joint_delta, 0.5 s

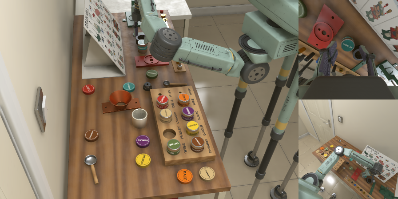R joints 10 109 82 92 -109 -96 -129, 501 -447 936, 0 0 -100, 42 -91 0, 64. Torso joints 589. Base. Camera 999 794 1817, -29 -66 -70, -92 39 1

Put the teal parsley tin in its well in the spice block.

R495475516527524522488500
